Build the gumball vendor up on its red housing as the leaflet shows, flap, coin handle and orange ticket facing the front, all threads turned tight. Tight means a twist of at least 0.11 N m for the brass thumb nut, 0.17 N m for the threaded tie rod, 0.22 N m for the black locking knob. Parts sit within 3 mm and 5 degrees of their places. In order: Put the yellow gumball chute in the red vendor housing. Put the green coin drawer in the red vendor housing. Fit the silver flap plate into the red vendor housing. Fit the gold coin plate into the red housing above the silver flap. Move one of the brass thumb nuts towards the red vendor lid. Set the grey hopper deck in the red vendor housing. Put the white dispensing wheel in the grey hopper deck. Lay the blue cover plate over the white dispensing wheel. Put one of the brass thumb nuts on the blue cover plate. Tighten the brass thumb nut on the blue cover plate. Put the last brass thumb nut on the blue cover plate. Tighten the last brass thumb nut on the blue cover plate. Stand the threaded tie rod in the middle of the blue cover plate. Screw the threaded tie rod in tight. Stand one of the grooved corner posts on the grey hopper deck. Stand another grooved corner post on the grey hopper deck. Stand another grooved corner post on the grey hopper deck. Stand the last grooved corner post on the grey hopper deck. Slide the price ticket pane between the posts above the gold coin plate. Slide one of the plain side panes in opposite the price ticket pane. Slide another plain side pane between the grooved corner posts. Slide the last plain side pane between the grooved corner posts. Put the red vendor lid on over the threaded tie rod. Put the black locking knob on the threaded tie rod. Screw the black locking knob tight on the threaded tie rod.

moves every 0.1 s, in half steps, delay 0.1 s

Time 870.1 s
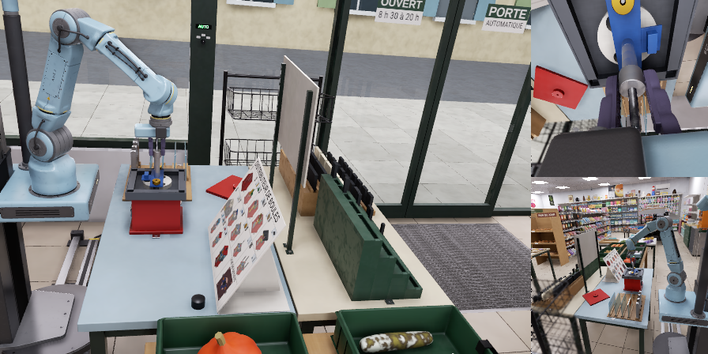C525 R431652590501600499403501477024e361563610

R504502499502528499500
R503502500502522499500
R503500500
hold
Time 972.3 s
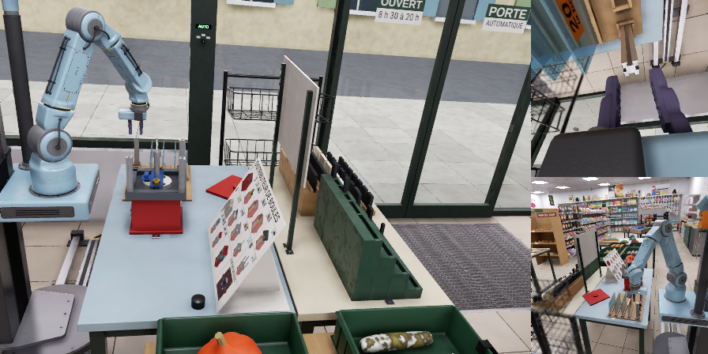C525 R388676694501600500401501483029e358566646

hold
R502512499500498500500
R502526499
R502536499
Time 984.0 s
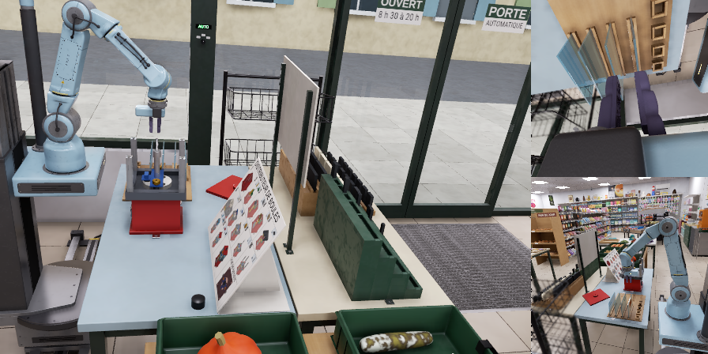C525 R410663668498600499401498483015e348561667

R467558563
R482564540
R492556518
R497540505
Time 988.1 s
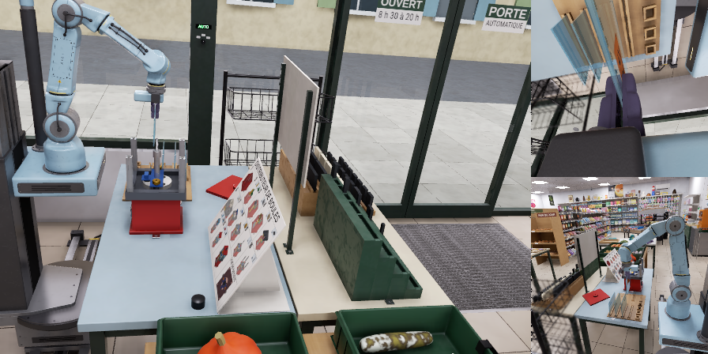C525 R411646666497600499402497482003e340559664

R535462406500500497500
R529464406
R521462405
R515462402499500498500
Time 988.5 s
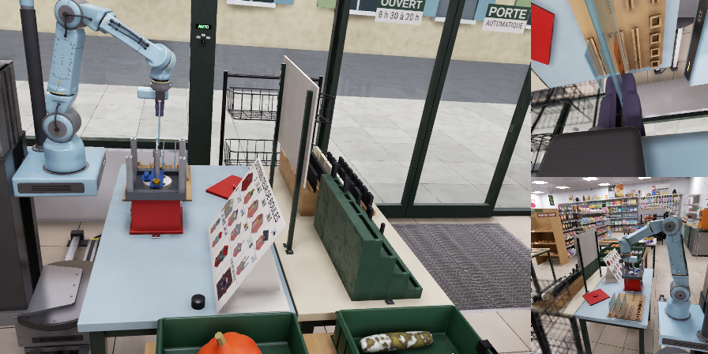C525 R418638646498600499402498482003e344560661

R508464400
R501464401
R495464403
R490464403500500497500
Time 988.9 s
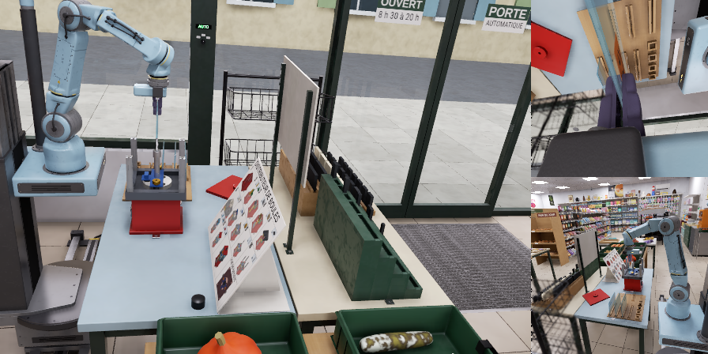C525 R419630624499600498402499482003e348561657

R483464404
R475464405499502498500
R471464406499502498500
R468466408
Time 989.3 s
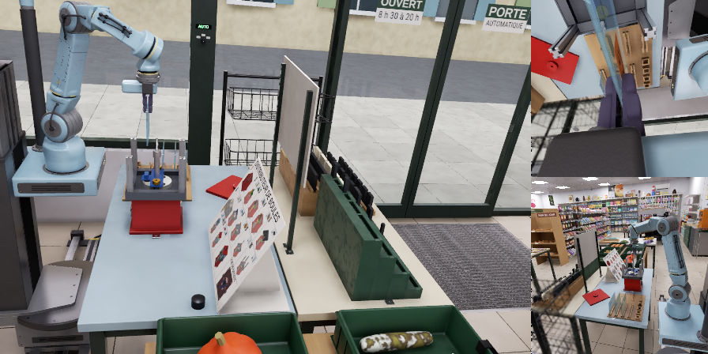C525 R415622603500600498402500482003e350562652

R469480416500502497500
R475498432
R486516462e501504480
R495524488
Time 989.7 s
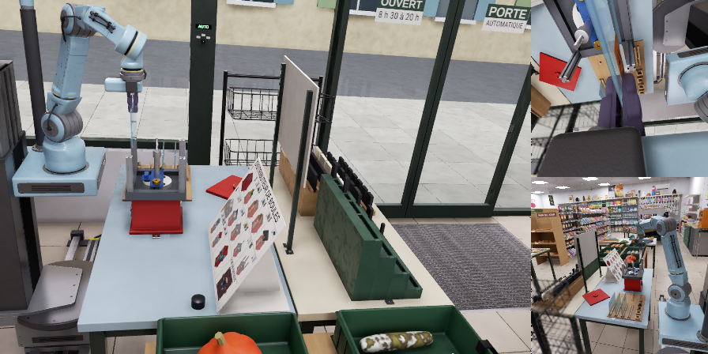C525 R409619587501600499401501483003e352563647

R500518500
hold
hold
hold
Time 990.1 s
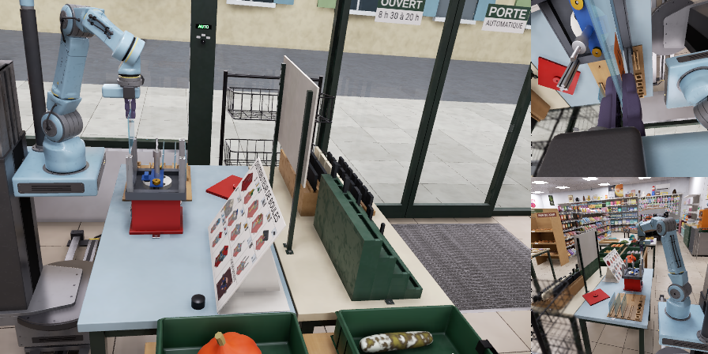C525 R409622587501600499401501483003e352563646

R500500500
R497504500498500501500
R497508500
R498508501
R500508500
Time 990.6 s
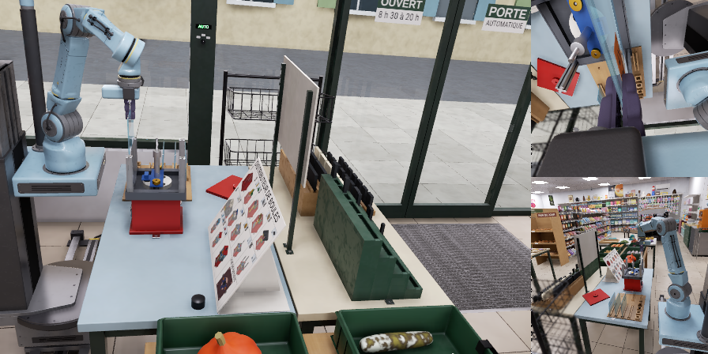C525 R408623587501600498401500483003e352563646

R500508500
R500508500
R500506500
R500504500
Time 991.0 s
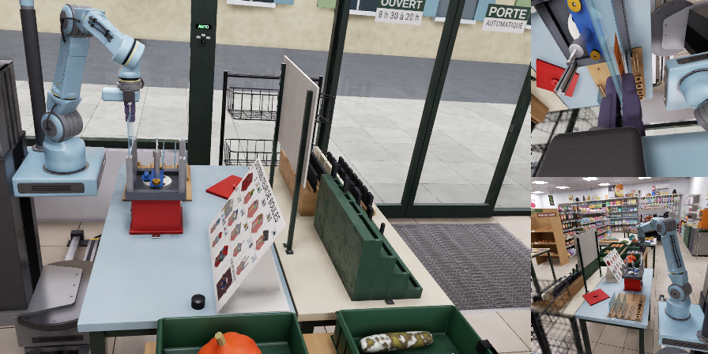C525 R408625587501600498401500483003e352563646

hold
hold
hold
R500516500
R500534500
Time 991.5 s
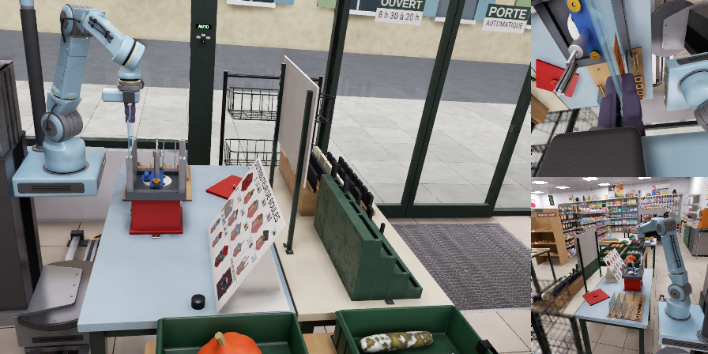C525 R408626587501600498401500483003e353564646

R501546502
R501552502
R500554500
R500556500500498503500
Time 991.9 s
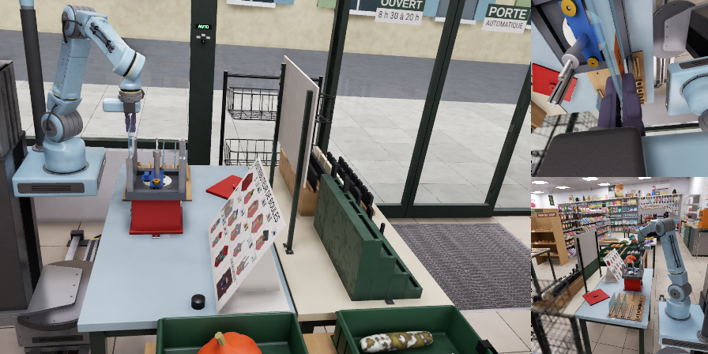C525 R409636587501600498401500483003e355564645

R500554500
R500552500500500500500
R500544500
R500532500
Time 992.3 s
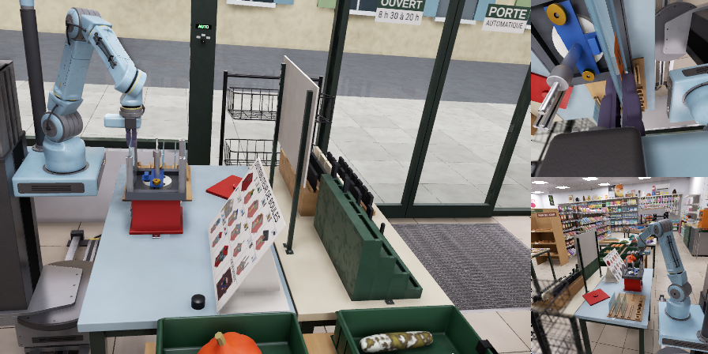C525 R409648587500600498402500482003e359566644

R500518500
R500510500
hold
R500502500
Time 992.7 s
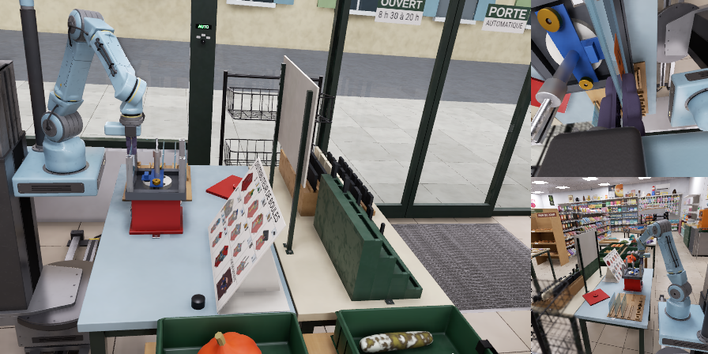C525 R409652587500600498402500482003e360567643

hold
hold
R500500500500500500510
R500500500500500500506
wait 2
